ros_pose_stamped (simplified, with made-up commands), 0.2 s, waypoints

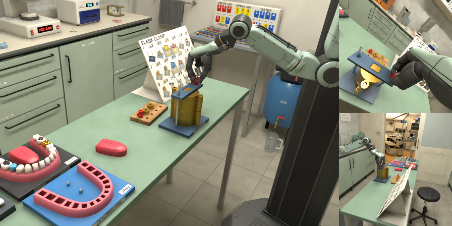R 278 -418 1035, -1 -6 -100, 17 -98 6, 9, tips 20 42 148, 30 69 150, 8 70 149, -14 51 68. Base. Camera 1207 251 1489, -67 -57 -48, -68 73 6
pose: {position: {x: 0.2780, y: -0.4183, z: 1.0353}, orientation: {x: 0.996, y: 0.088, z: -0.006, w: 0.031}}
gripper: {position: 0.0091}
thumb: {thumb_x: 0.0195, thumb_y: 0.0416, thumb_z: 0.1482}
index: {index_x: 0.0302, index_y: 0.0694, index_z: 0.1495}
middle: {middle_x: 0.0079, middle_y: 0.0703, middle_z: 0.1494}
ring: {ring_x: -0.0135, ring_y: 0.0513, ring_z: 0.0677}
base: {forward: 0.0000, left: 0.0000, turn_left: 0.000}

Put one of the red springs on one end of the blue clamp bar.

pose: {position: {x: 0.2779, y: -0.4184, z: 1.0351}, orientation: {x: 0.996, y: 0.088, z: -0.006, w: 0.031}}
gripper: {position: 0.0076}
index: {index_x: 0.0303, index_y: 0.0694, index_z: 0.1495}
middle: {middle_x: 0.0079, middle_y: 0.0703, middle_z: 0.1493}
ring: {ring_x: -0.0134, ring_y: 0.0500, ring_z: 0.0692}
base: {forward: 0.0001, left: 0.0000, turn_left: 0.000}
